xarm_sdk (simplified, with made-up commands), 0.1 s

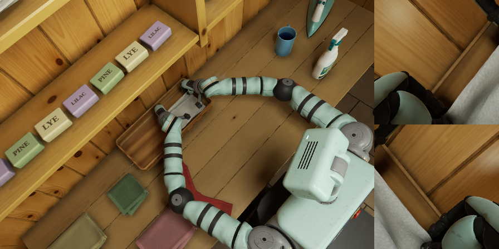R 756 -53 899, 25 4 -97, 95 16 25, 0, tips 13 27 104, 18 41 105, 4 39 105. L 755 102 900, 25 -3 -97, -96 14 -25, 0, tips 13 -25 104, 18 -39 104, 4 -38 105. Base. Camera 183 319 2059, 36 -20 -91, -70 -70 -12
right.set_servo_cartesian([756.0, -52.6, 899.0, 165.5, 0.1, 99.4])
right.set_gripper_position(4)
right.move_thumb(12.6, 27.2, 104.3)
right.move_index(17.7, 40.9, 105.0)
right.move_middle(4.0, 39.4, 105.5)
left.set_servo_cartesian([755.2, 102.0, 899.7, -165.3, 0.1, -98.0])
left.set_gripper_position(2)
left.move_thumb(12.6, -25.4, 104.5)
left.move_index(17.5, -38.6, 104.3)
left.move_middle(4.1, -37.8, 105.0)
base.move(0.0, 0.0, 0.0)

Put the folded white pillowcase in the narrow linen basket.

right.set_servo_cartesian([762.1, -52.8, 886.1, 165.4, 0.2, 99.4])
right.set_gripper_position(0)
right.move_thumb(13.5, 37.8, 100.7)
right.move_index(17.1, 34.4, 102.3)
right.move_middle(4.1, 34.4, 102.7)
left.set_servo_cartesian([761.1, 101.5, 886.8, -165.3, 0.1, -98.0])
left.set_gripper_position(4)
left.move_thumb(13.3, -37.0, 101.6)
left.move_index(16.5, -33.8, 102.3)
left.move_middle(4.2, -33.9, 102.9)
base.move(-0.2, 0.0, 0.0)
